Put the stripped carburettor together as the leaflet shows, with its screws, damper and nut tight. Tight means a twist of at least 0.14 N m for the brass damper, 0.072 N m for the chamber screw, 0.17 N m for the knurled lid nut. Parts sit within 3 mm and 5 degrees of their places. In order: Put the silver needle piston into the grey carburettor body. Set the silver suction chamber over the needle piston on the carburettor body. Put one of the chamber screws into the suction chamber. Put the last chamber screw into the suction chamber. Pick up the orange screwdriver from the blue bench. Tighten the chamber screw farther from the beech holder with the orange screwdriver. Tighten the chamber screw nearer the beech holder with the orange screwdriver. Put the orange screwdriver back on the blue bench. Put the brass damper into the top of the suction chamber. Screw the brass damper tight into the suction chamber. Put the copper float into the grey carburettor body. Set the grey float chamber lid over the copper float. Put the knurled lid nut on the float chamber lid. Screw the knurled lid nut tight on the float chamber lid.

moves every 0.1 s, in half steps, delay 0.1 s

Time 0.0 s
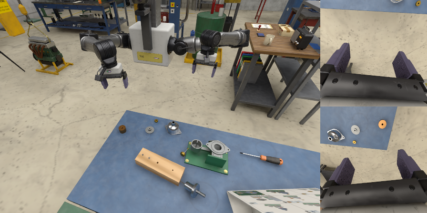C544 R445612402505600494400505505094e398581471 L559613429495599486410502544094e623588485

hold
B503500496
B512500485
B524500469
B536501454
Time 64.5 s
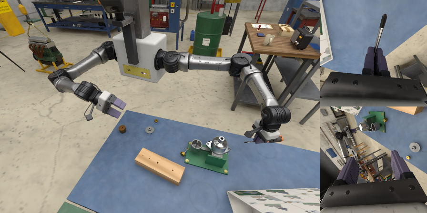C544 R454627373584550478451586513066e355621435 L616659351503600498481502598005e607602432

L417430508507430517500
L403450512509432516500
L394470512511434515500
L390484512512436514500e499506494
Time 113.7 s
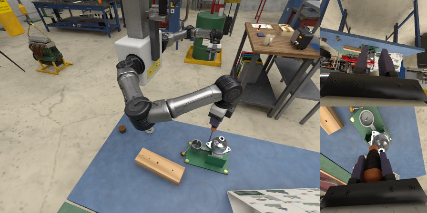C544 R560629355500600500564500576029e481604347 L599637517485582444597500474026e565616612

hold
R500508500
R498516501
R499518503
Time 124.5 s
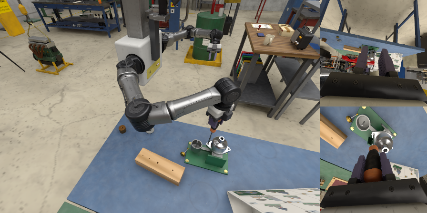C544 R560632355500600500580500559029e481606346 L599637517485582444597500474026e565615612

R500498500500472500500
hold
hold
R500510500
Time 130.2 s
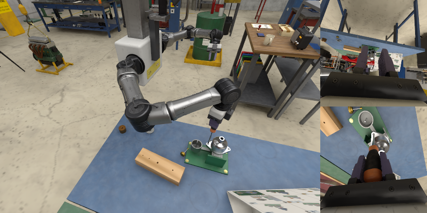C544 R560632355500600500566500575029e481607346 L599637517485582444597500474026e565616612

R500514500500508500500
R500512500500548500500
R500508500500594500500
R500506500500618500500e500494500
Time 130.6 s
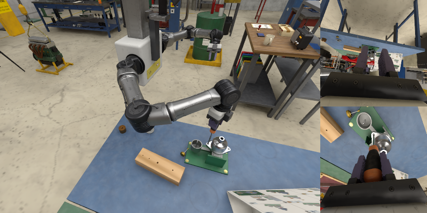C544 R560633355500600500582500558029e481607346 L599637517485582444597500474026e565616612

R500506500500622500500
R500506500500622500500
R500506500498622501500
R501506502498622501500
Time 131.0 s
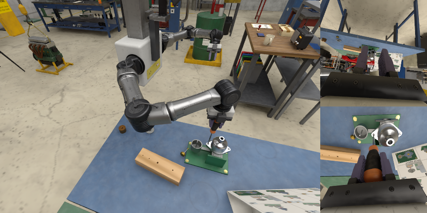C544 R560633355500600500596500473029e481607346 L599637517485582444597500474026e565616612

R500506500500622500500
R500506500500624500500
R500506500500624500500
R500506500498622501500
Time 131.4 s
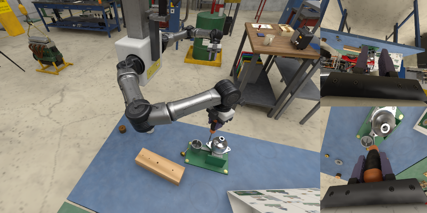C544 R560633355500600500539500408029e481607346 L599637517485582444597500474026e565616612

R500506500498622501500e500496500
R500506500500622500500
R500508500500622500500
R500508500498624501500
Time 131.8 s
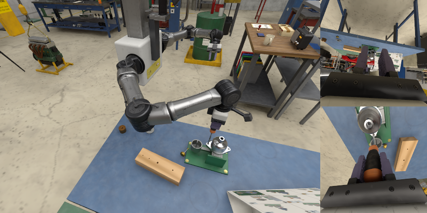C544 R560633355500600500453500412029e481606346 L599637517485582444597500474026e565615612

R498508501498624501500
R498508501497622499500
R498508501500622500500e497500499
R499508498500622500500e497496499
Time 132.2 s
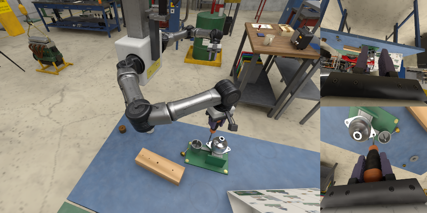C544 R560633355500600500402500481029e481607346 L599637517485582444597500474026e565615612

R498508501500622500500
R498508501498624501500
R498506501498616501500
R500498500500572500500
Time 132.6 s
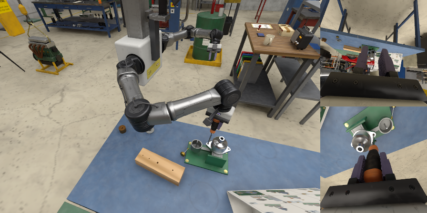C544 R560634355500600500424500565029e481606346 L599637517485582444597500474026e565615612

R500490500500520500500
R500488500500456500500
R500494500500406500500
R500500500500384500500
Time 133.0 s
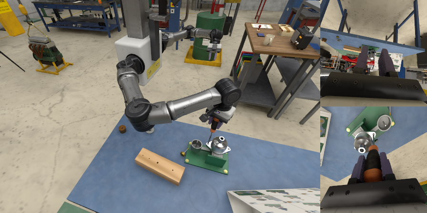C544 R560632355500600500422500563029e481606346 L599637517485582444597500474026e565615612

R500500500500380500500
R502498499500378500500e503494501
R503498501500378500500
R501500502499380498500
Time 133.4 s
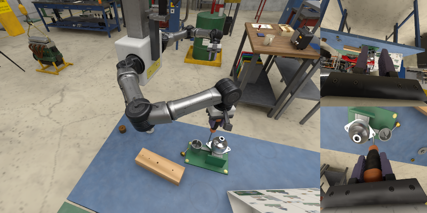C544 R560632355499600500402499479029e481606346 L599637517485582444597500474026e565615612

R500502500500380500500
R500500500500378500500
R500498500500378500500
R500498500500378500500
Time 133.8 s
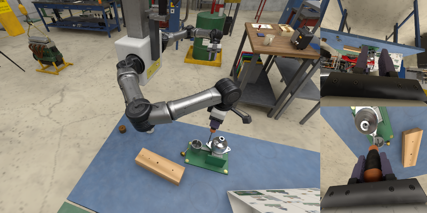C544 R560632355500600499455500411029e481606346 L599637517485582444597500474026e565615612

R500500500500378500500
R501500502500378500500e500496500
R498500501500380500500
R498498501501380502500
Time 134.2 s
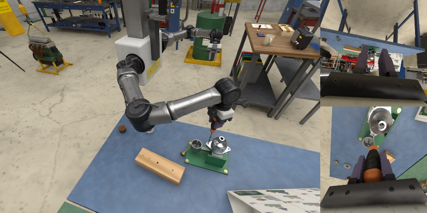C544 R560632355500600499542499409029e481606346 L599637517485582444597500474026e565615612

R500500500501378502500
R500500500500378500500
R500500500500378500500
R500500500500378500500
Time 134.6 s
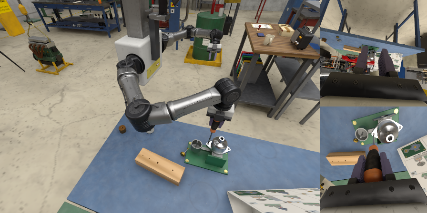C544 R560632355500600500597500475029e481607346 L599637517485582444597500474026e565615612

R500500500500380500500
R499500498500380500500e500494500
R499500498501386502500
R499498498501428502500
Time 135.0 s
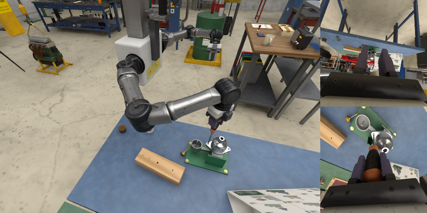C544 R560632355500600500580500560029e481607346 L599637517485582444597500474026e565615612

R500498500500474500500
hold
hold
R500508500500500500500
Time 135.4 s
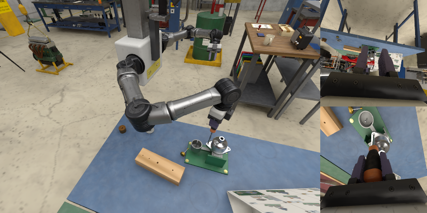C544 R560632355500600500566500575029e481606346 L599637517485582444597500474026e565616612

R500516500500506500500
R500512500500548500500
R500508500500594500500
R501508502500618500500
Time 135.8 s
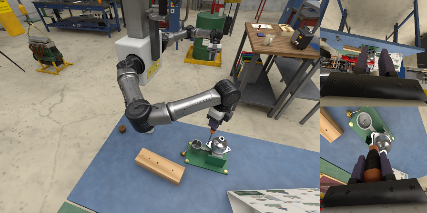C544 R560634355500600500581500558029e481607346 L599637517485582444597500474026e565615612

R501506502500622500500
R500506500500622500500
R500506500500624500500e500496500
R500506500500624500500
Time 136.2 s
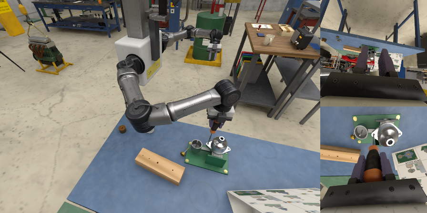C544 R560634355500600500596500474029e481608346 L599637517485582444597500474026e565616612

R500506500498622501500
R498506501497622499500
R500508500497622499500
R500508500500622500500
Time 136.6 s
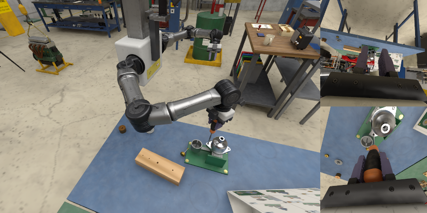C544 R560634355500600500539500408029e481607346 L599637517485582444597500474026e565616612

R500508500500624500500
R500508500498624501500e500496500
R500508500498622501500
R500508500498622501500
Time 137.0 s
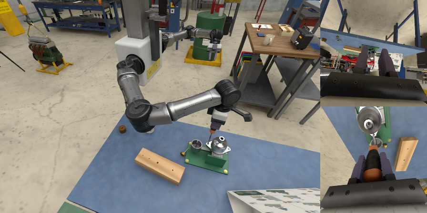C544 R560634355500600500453500412029e481607346 L599637517485582444597500474026e565616612

R498508501498622501500
R498508501497622499500
R497508499500622500500
R497508499500624500500
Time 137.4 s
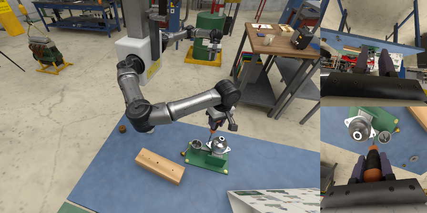C544 R560634355500600500402500481029e481607346 L599637517485582444597500474026e565616612

R498508501498624501500e500496500
R498508501498622501500
R498506501500614500500
R498498501500574500500
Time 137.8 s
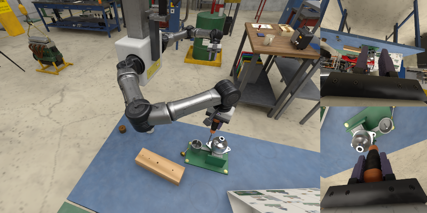C544 R560634355500600500424500565029e481607346 L599637517485582444597500474026e565616612

R500490500500520500500
R500490500500456500500
R502494499501406502500
R500498500500384500500
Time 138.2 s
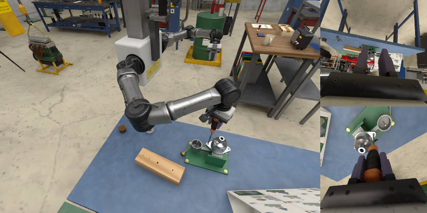C544 R560632355500600500422500563029e481606346 L599637517485582444597500474026e565616612

R500500500500380500500
R500500500500378500500
R503500501500378500500e503494501
R503498501500378500500
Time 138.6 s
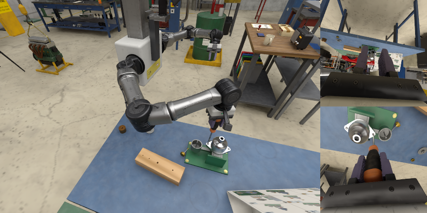C544 R560632355499600500402499479029e481607346 L599637517485582444597500474026e565616612

R500498500500378500500
R500500500500380500500
R500500500502380499500
R501500502502378499500
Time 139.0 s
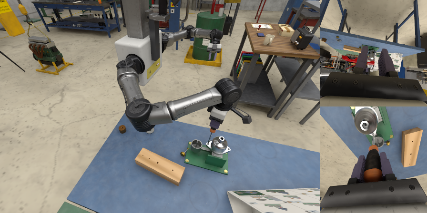C544 R560632355500600499455499411029e482606347 L599637517485582444597500474026e565615612

R500500500500378500500
R498500501500378500500
R498500501500378500500
R500500500500378500500e500494500
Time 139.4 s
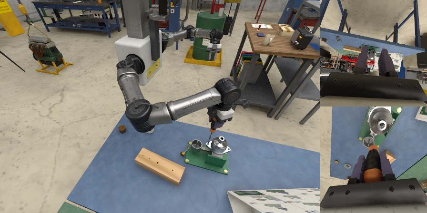C544 R560632355500600500542500409029e481607346 L599637517485582444597500474026e565615612

R500500500500380500500
R500498500500380500500
R499498498500378500500
R499500498501378502500
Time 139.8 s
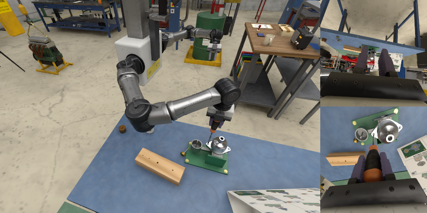C544 R560632355500600500597499475029e481607346 L599637517485582444597500474026e565616612

R500500500501380502500
R500500500500378500500
R500500500500386500500
R500500500500428500500
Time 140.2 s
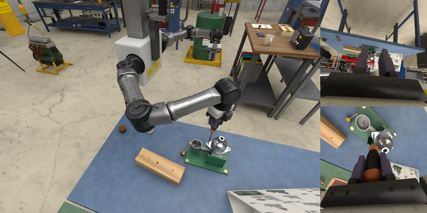C544 R560632355500600500580500560029e481607346 L599637517485582444597500474026e565616612

hold
R500498500500496500500
hold
R500502500
R500510500
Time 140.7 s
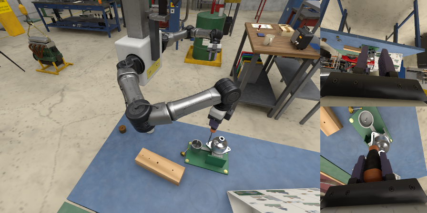C544 R560632355500600500566500575029e481607346 L599637517485582444597500474026e565616612

R498518501500506500500
R498514501500542500500e497498499
R500512500500582500500
R498510501500604500500
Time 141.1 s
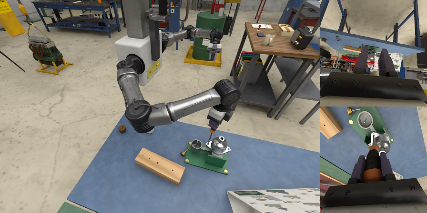C544 R560634355500600500574500567029e481608346 L599637517485582444597500474026e565616612

R498510501500608500500
R500510500500606500500
R500508500500606500500
R501508502500608500500
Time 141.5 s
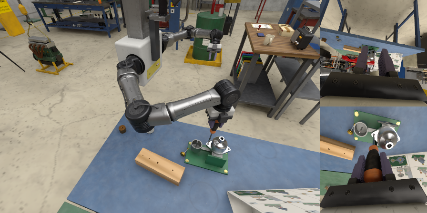C544 R560634355500600500600500497029e481608346 L599637517485582444597500474026e565616612

R498508501500608500500
R500508500500606500500e497498499
R500508500500608500500e497496499
R500508500498608501500
